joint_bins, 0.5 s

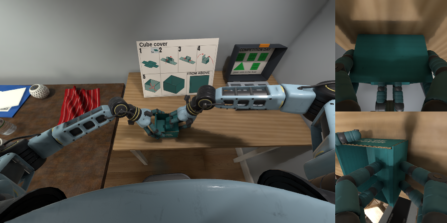R joints 79 49 -105 118 -99 49 -19, 384 -64 58, 2 42 -91, -5 -90 -42, 26, tips 19 -21 131, 19 21 130, -19 21 131, -19 -21 130. L joints 38 44 -65 110 -101 55 47, 390 16 47, -2 -66 -75, 100 -4 1, 107, tips 18 61 132, 19 -62 132, -19 -61 132, -19 61 132. Torso joints 672. Base. Head -4 58. Camera 122 -5 597, 53 -4 -85, -7 -100 0

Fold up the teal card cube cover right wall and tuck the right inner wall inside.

133 111 120 121 118 149 145 21 128 132 127 128 122 127 128 123 126 128 132 127 128 128 128 128 128 128 128 254 128 131 128 128 126 128 128 126 128 128 130 128 128 128 128 128 128 128
